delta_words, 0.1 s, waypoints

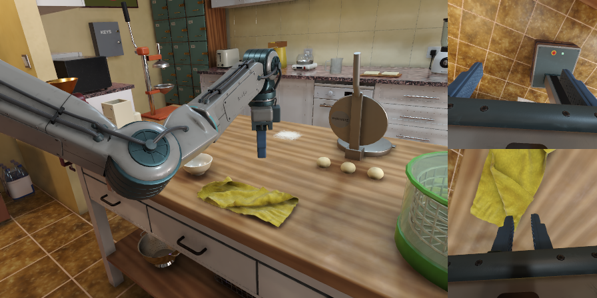R 77 289 669, 0 100 0, 8 0 100, 24. L -902 91 965, 0 100 0, 92 0 -38, 110. Camera 427, -2 38 92, 100 6 0

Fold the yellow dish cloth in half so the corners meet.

R down 2 away 2 ccw 1 open 3 L left 1 away 1
